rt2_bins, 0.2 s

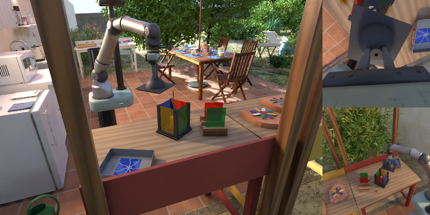R 515 283 357, 0 0 -100, 88 -47 0, 28. Camera 1560 -10 649, -87 27 -41, 31 95 -4

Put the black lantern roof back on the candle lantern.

0 140 163 129 128 127 110 215
